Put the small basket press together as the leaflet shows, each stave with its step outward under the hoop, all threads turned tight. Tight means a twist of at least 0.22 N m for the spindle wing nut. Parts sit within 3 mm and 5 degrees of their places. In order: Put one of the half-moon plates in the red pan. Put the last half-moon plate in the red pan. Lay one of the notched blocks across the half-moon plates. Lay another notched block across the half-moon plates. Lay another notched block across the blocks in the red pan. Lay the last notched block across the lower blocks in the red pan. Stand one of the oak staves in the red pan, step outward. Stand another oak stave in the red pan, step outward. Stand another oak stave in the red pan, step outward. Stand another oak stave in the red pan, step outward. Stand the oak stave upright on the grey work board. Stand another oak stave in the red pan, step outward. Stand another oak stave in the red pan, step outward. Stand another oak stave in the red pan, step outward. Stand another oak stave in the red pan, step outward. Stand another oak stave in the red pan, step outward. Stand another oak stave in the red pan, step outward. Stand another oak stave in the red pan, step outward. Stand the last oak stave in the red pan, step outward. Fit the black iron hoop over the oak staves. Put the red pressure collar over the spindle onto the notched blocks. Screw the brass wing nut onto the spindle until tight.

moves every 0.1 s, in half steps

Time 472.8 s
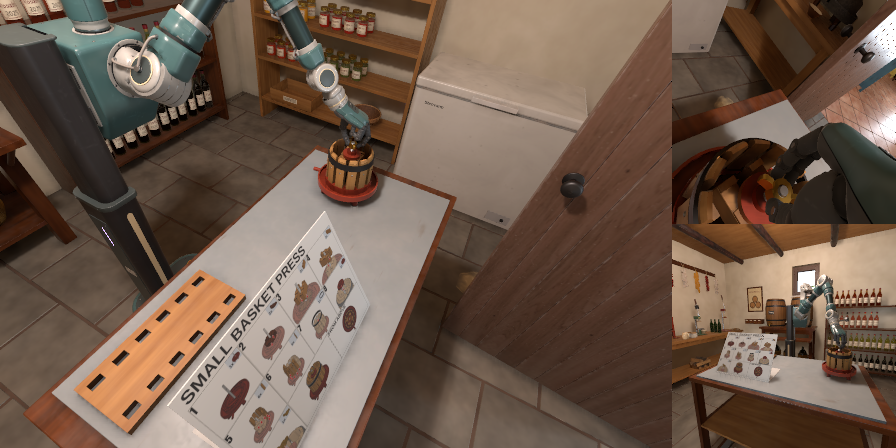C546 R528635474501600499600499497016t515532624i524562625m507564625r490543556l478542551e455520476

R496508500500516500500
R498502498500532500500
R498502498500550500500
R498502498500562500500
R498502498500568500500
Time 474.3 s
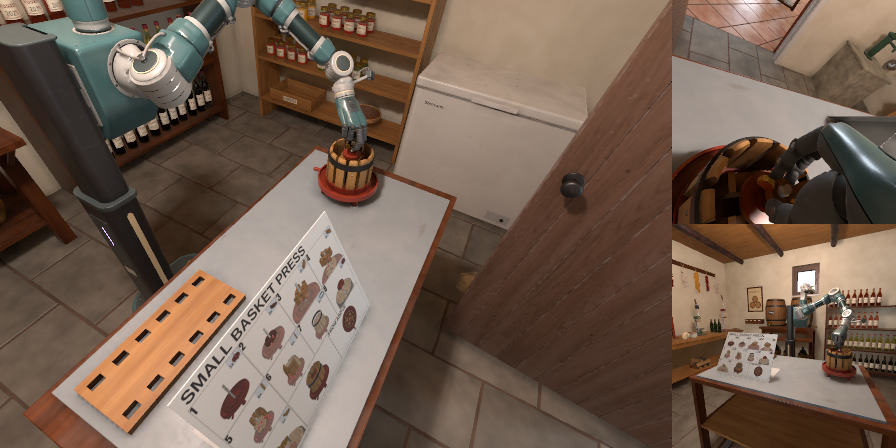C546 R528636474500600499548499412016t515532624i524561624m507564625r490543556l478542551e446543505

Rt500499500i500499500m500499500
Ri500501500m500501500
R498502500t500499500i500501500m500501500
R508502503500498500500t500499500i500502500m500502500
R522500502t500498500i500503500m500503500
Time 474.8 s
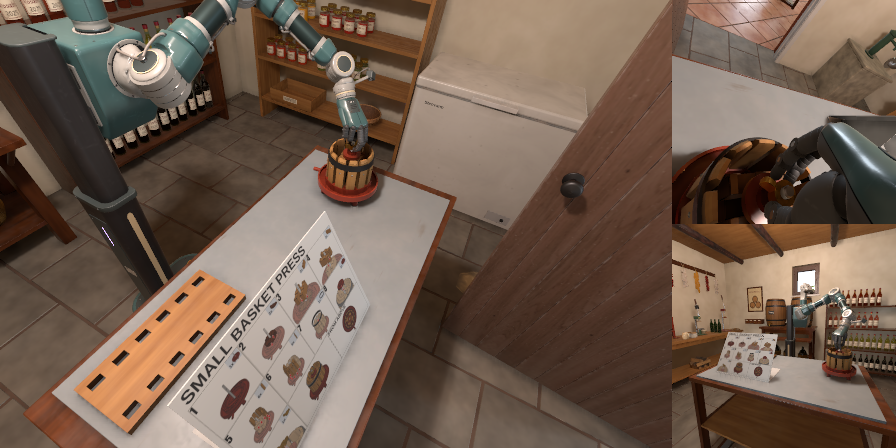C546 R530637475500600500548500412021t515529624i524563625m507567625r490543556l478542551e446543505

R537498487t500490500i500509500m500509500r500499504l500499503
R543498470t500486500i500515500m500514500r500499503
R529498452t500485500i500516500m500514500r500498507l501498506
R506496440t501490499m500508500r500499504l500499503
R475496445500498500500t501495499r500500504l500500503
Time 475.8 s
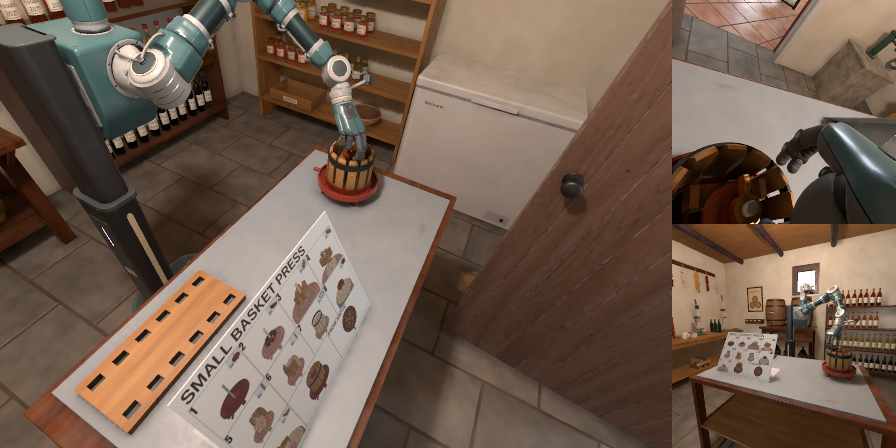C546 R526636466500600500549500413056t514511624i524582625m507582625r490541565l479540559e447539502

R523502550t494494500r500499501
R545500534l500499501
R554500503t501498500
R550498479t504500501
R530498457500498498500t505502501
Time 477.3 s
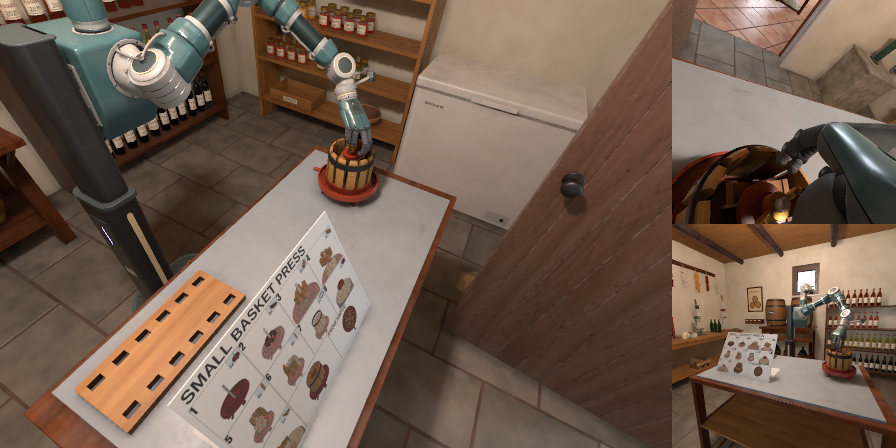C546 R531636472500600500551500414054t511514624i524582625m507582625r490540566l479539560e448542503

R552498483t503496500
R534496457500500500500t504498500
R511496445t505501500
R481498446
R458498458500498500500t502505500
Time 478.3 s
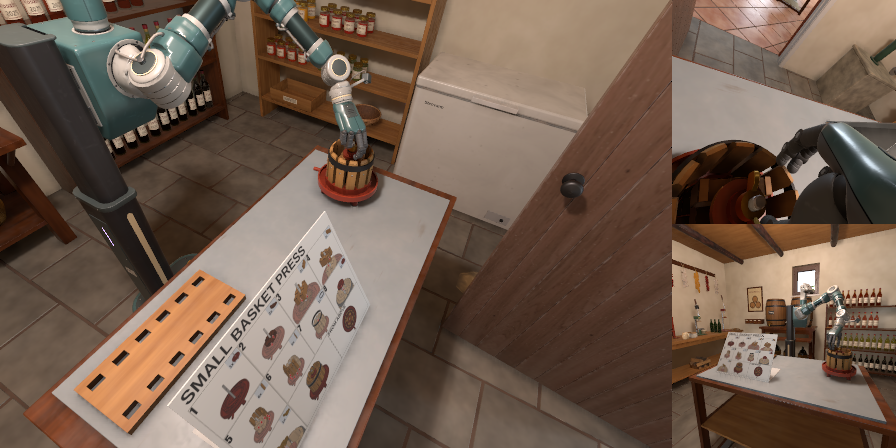C546 R527636468500600500552500415052t514516624i524582625m507582625r490540566l479539560e447539502

R536500544t498495500
R553500517t501495501
R553498489t502496501
R538498461t504498501
R517498445500498498500t505501500
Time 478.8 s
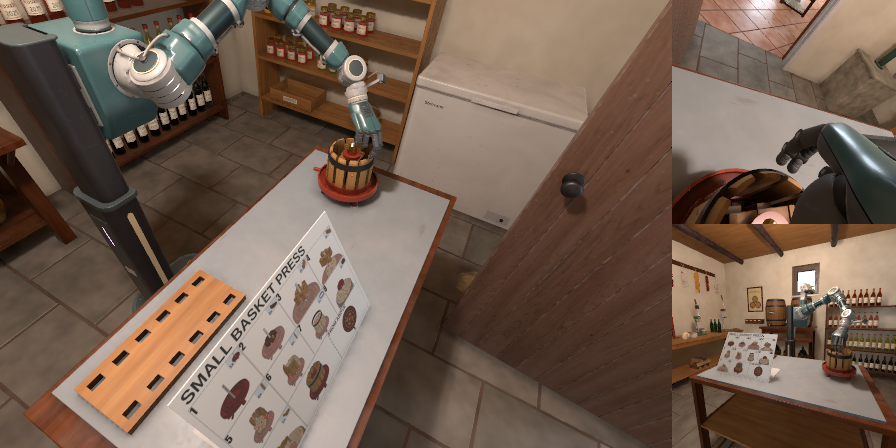C546 R538636469500600500553500415060t512507625i524582625m507582625r490540566l479539560e454543499

R487498445t504504500
R462498454t502506500
R444498479t499506500
R439498506t497505500
R453498536500498500500t496502499
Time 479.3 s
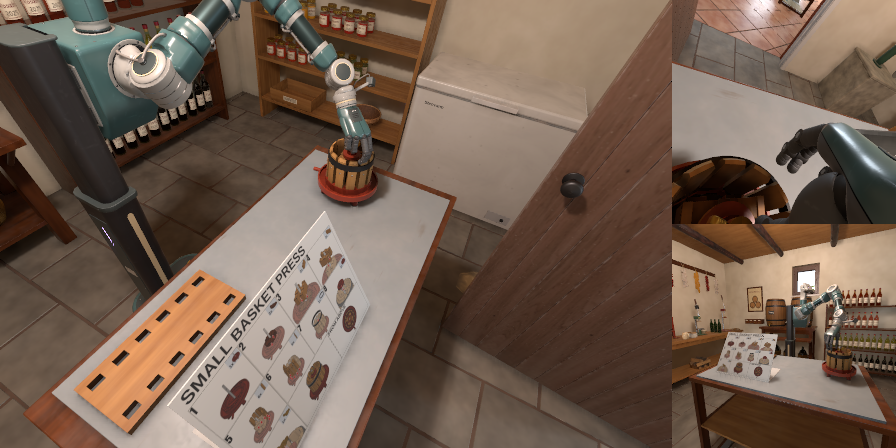C546 R529636462501600500553500415052t518515625i524582625m507582625r490540566l479539560e451538499

R473500552t495499499
R505500555t496496500
R532500547t498494500
R550500521500498500500
R555498495t503496500
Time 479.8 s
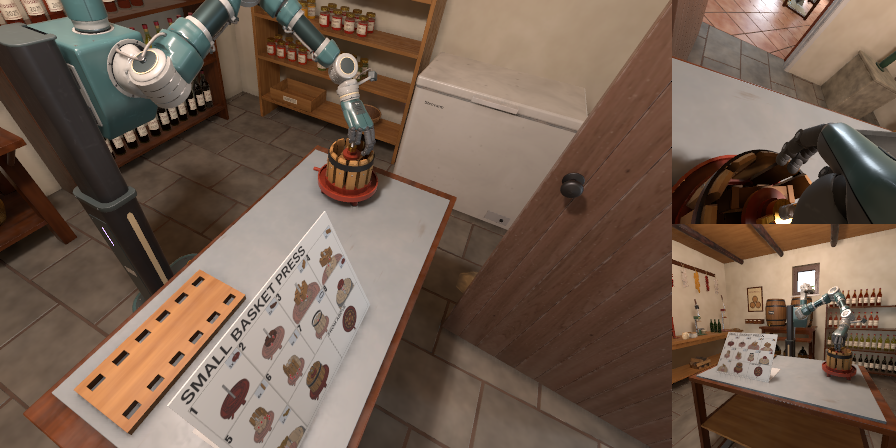C546 R534637472500600500555500416057t511511624i524582625m507582625r490540566l479539560e450541502

R541498466t504498501
R521498448
R491498443t503502501
R466498451t502505500
R448498475500498500500t500506500
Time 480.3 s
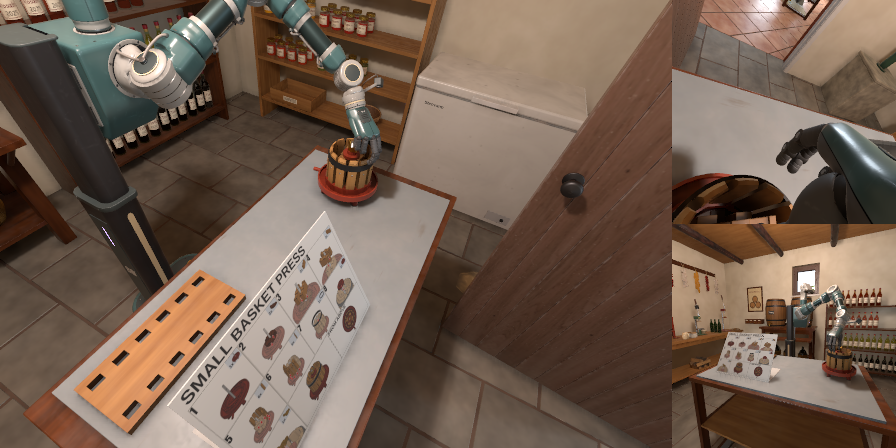C546 R535636461500600500555500416058t520509625i524582625m507582625r490540566l479539560e455539497

R440498500t497506500
R447500529t495503500
R467500549t494499500
R499500556
R525500551500498500500t498495500
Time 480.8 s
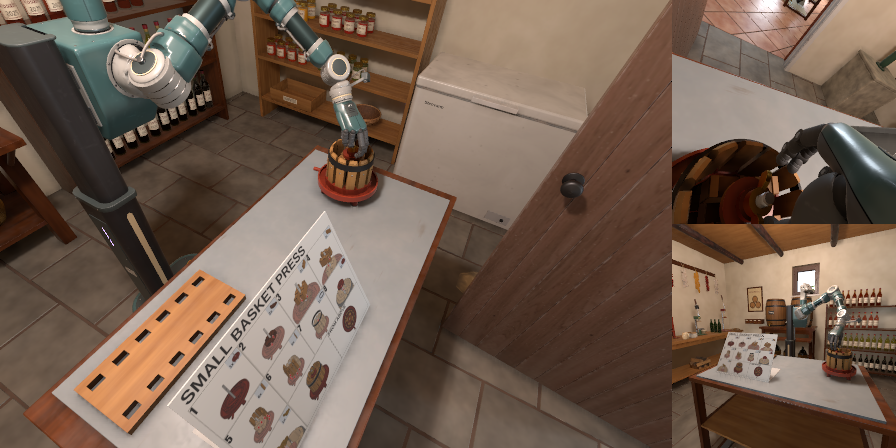C546 R528636470500600500555500417052t512516624i524582625m507582625r490540566l479539560e447538502

R536500527t500494500
R533500507t502495500
R518498498t504497500
Rt506499500
R500498500t507501500
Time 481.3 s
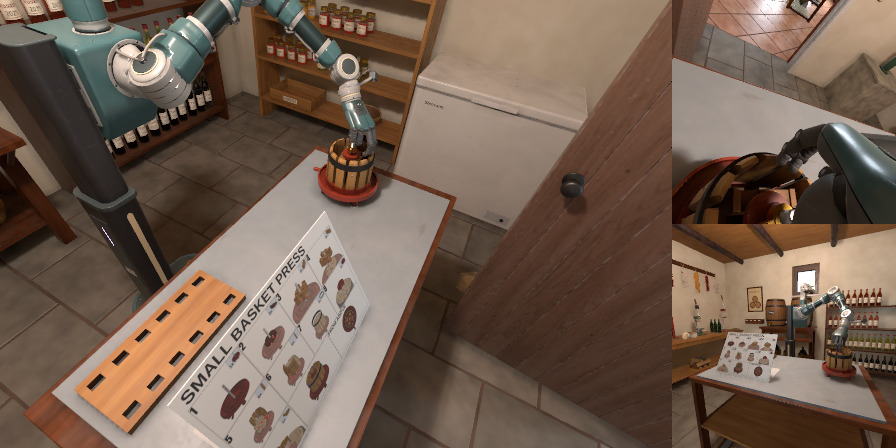C546 R534637473500600500556500417060t511507624i524582625m507582625r490540566l479539560e451541501

Rt508503500
R498498500t506501500i499497500m499497500
R492498501500492500500t504501500i499491500m499492500
R486500505500484500500t503501501i500488501m500488500
R476502504500480498500i500489501m500488500
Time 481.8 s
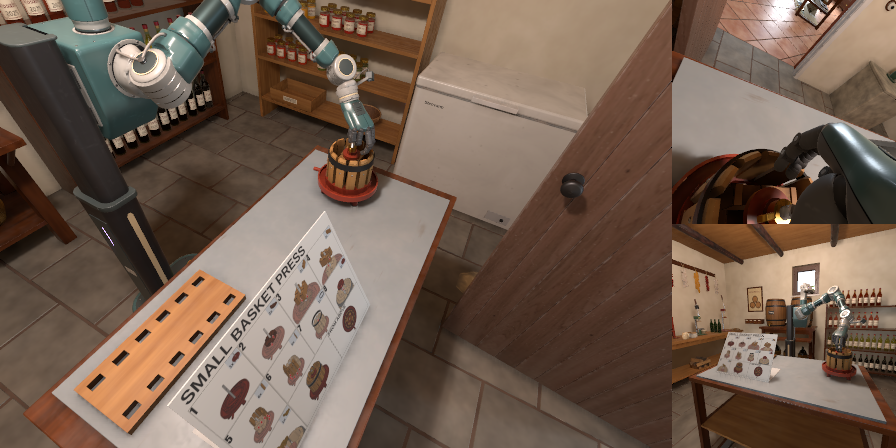C546 R533637473500600500562500422050t515508624i524573626m506573625r490540566l479539560e450540501

R471504505500476498500i500489500m500488500
R473502506500478500500i500486500m500488500
R480502502500484500500t500503500i500497500m500499500
R488502501500490500500t501515499i499496498m500497498r500500498l500501499
Rt501525496i498493496m499492495r500500497l501500497
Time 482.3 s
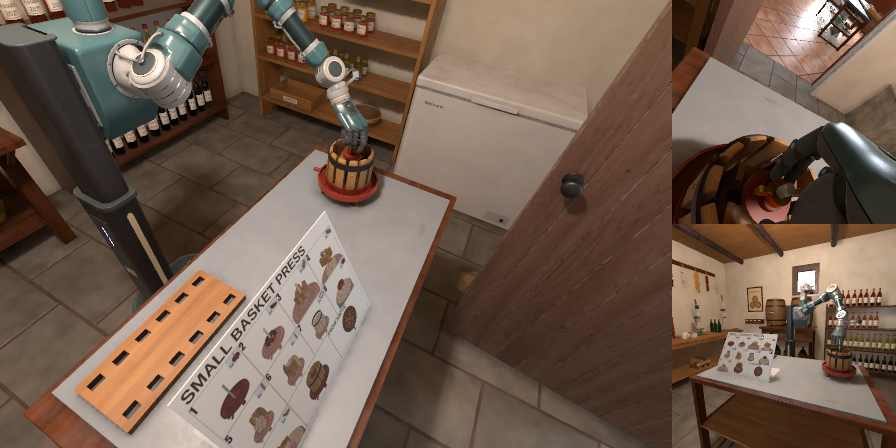C546 R528638474500600500573500432032t515517624i523562625m506565625r490540565l478539559e446536501

Rt502530493i498488495m499487494r500500497l501501497
Rt502521495r500500497
Rt502518495i498484496m500483495r500500497l501500498
R494496499500504500500r500500497l500500498
R494496499500514500500t502518494i497484495m500482494r500500497l500500498
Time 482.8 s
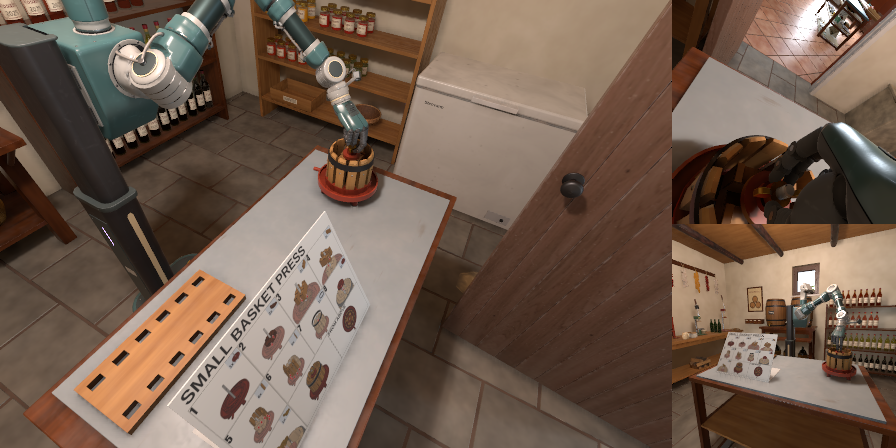C546 R529638474500600500572500431017t516528623i524558625m507562626r490540561l479540555e446536501

R494498501500528500500t501520493i497485494r500500497l500500498
R494500501500544500500l500501498
R494500501500558500500t503520493m498483492r500501498l500501498
R494500501500562500500
R492498501502564502500t507525491i496482494m497477490r500501499l500501498
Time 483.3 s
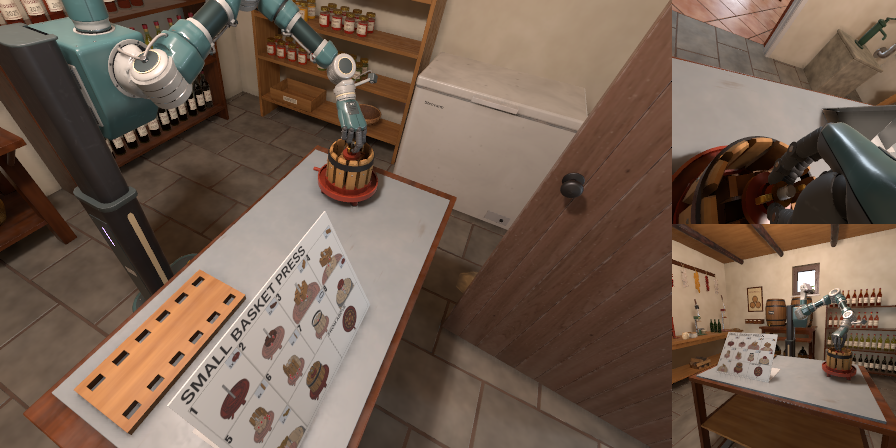C546 R529638474501600499541499409016t512529623i524557625m508563626r490541558l479541552e447544505

R492498501502564502500
R492500501502564500500t508525491r499501499l500501499
R490500503500564500500t507524492i496486495
R490500503500562502500t509520493i496488495m494478490r499501499
R489500505502552502500t510518495i497489496m494478491r500502499
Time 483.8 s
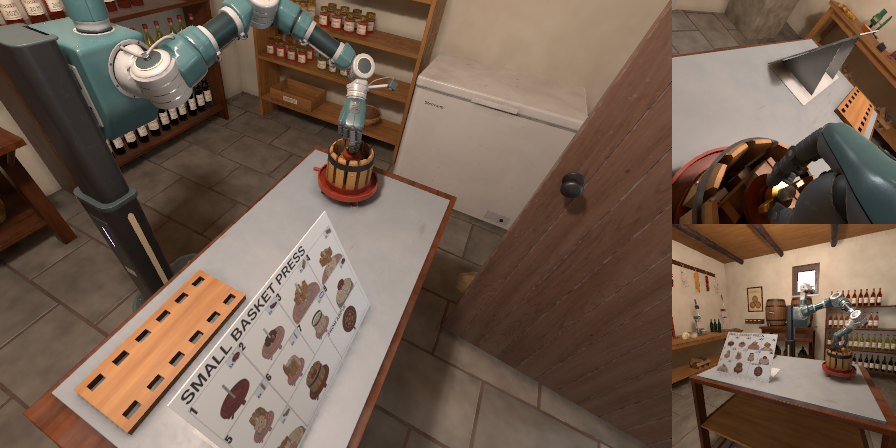C546 R529638473501600498481499402014t512529623i524554626m506562627r490542556l478542551e455554505

R489500505502540502500t511516495i497490496m496479491
R487500507502524500500t511515496m500481492
Rt511514496i497492497m500482492
Rt511513497
Ri497492497
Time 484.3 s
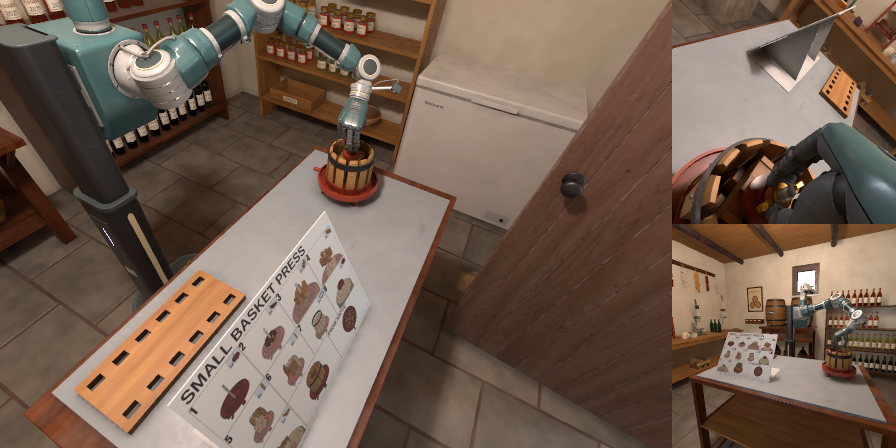C546 R529638473501600498469499405015t514528623i525554626m508562628r490543556l478542551e458556503

R491500507502500502500t507509498i498494497m498487494
R491500507502488502500t502503499i499498499m499495498
R491500507502476502500t500499500i499500500m500501500
R491500507502466500500i500501500m500501500
R491502505502462500500t499497500m500501500
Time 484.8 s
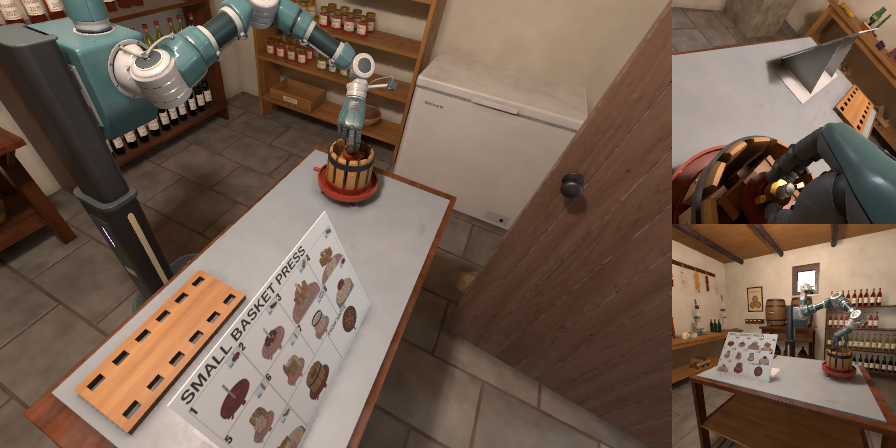C546 R529638474501600499489499401020t514527623i526559627m508565628r490543556l478542551e455554505

R492502503502468500500t499497500i499500499m500501499
R494500501500474500500t500494500i499504499m500504498r500499501l500499501
R496494502500484500500t500490500i498512498m499510497r500500503
R496486502t501486501i497522498m499515497r500499505l501498505
R494470497500498500500i497520497m499513498r500497505l501499503
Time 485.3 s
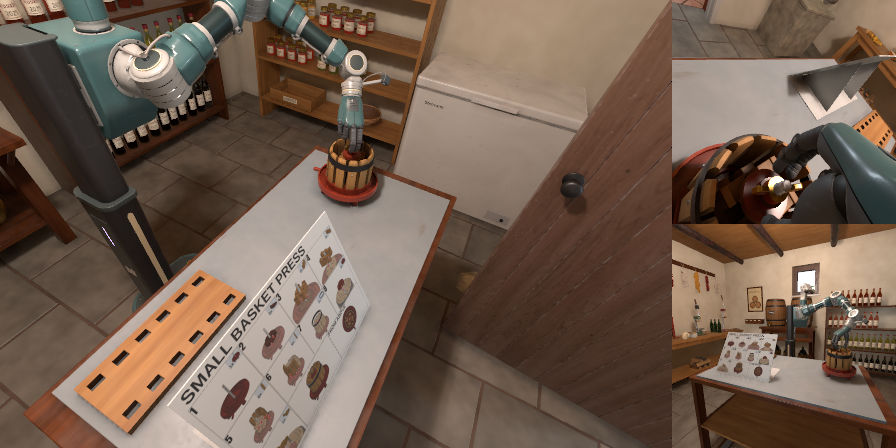C546 R528636475500600500505500400048t514514624i524577625m507578625r490542560l478540554e451550506

R492456495500496500500t501495501i498510499m500505500r500498506l501499506
R482442494t501500500i500500501m500500501
R470432495t500503500i501496502m500498501l500499504e473448487
R460426494i501497501r500500502l500500502e468430473
R459428492l500500501e469426465
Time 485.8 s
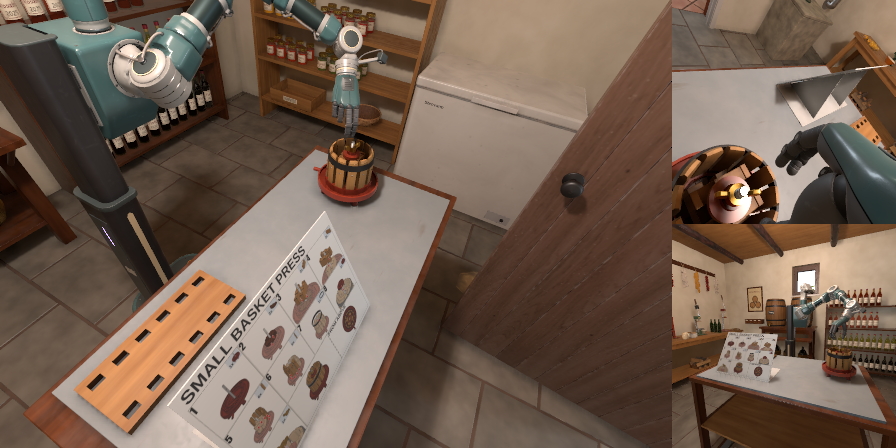C546 R522619473501600500507500400051t515514624i524580626m507580625r490541565l479539559e444538503

R467444493e479442466
R478466496e490460473
R488484497
hold
hold
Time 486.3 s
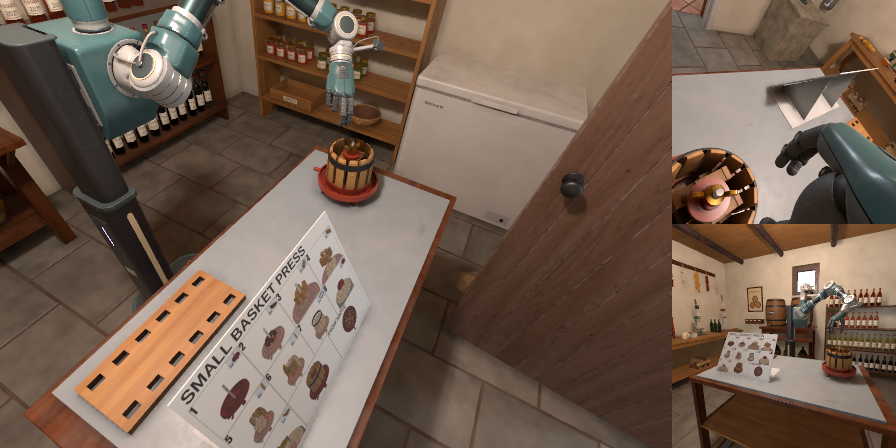C546 R518613472500600500506500400050t515514624i524579626m507580625r490540566l479539560e440528497

hold
hold
hold
hold
R498500500
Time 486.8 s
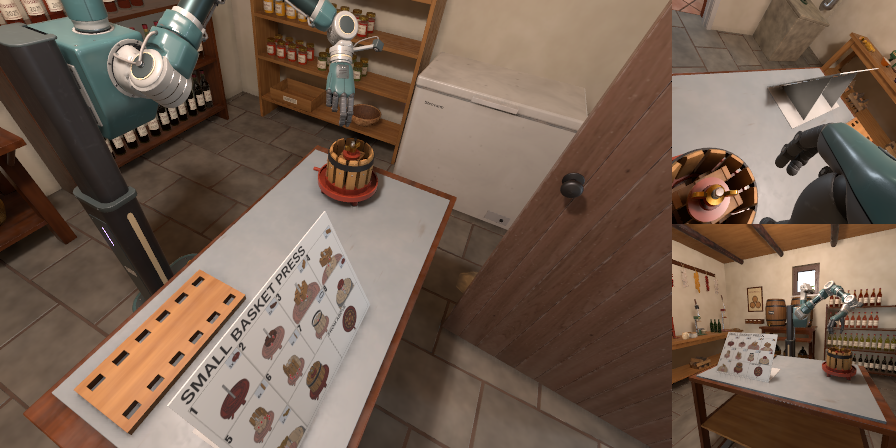C546 R518613472500600500506499400050t515514624i524579626m507580625r490540566l479539560e440528497

hold
hold
hold
hold
hold
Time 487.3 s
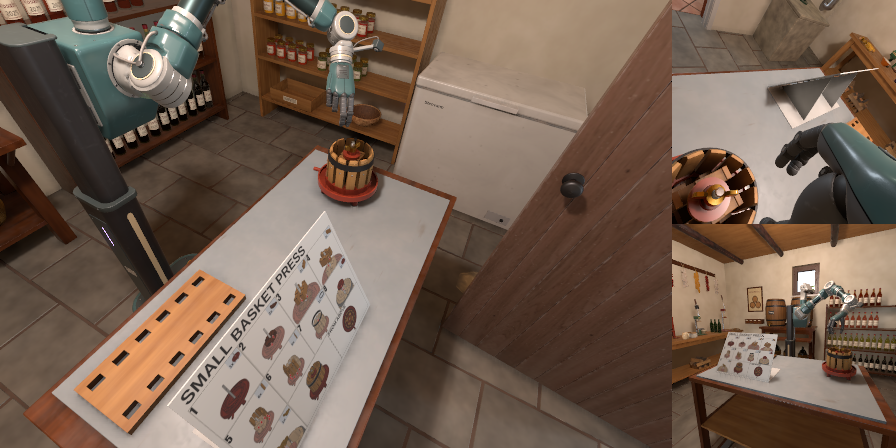C546 R518613472500600499506499400050t515514624i524579626m507580625r490540566l479539560e440528497

done
